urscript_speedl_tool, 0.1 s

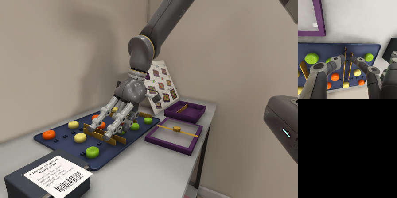R -74 269 529, -21 97 -10, -44 -19 -88, 12, tips 0 -19 175, 30 125 157, 0 16 178, -30 122 159. Base. Camera 1156, 2 29 96, 100 -6 0

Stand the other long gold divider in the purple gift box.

speedl(in_tool([-0.105, 0.001, -0.044, 0.07, 0.18, 0.03]), a=5)
rq_move(235)
set_thumb([0.000, 0.000, 0.000])
set_index([0.000, 0.000, 0.000])
set_middle([0.000, 0.000, 0.000])
set_ring([0.000, 0.000, 0.000])
set_base([0.000, 0.000, 0.00])
